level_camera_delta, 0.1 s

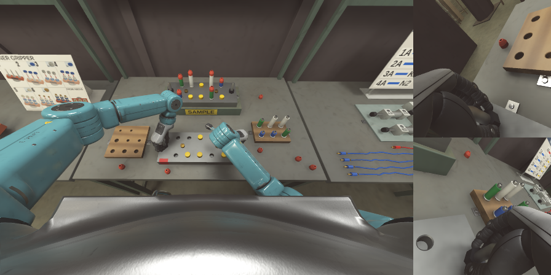R 136 580 297, 1 100 0, 86 -1 52, 20, tips 16 28 124, 24 63 125, 6 64 126. L -200 579 299, 0 100 0, 50 -1 86, 20, tips 16 -28 124, 25 -63 125, 6 -64 126. Base. Head 0 60. Camera 636, 0 87 50, 100 0 0

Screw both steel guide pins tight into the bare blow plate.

R501499499500457501502t499498500i500501500m500501500 L501497499500459500502t500502500i500498500m500500500 B500500500
